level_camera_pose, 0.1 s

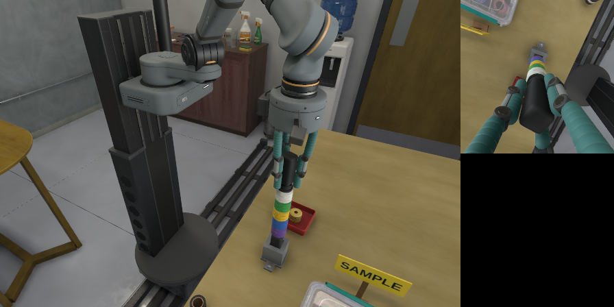R 124 382 460, 1 100 -1, -83 0 -55, 34. Camera 654, 0 57 82, 100 0 0
R531595365501600499417500445034

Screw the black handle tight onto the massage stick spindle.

R531595365501600499417500445050
